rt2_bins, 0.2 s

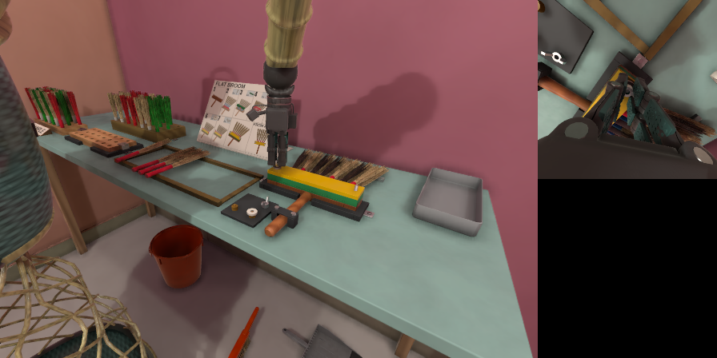R 675 -246 86, 0 -1 -100, 85 53 0, 12. Base. Camera 175 -690 355, 65 62 -45, 70 -72 2

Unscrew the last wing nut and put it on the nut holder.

0 128 128 129 128 129 213 255 128 128 128
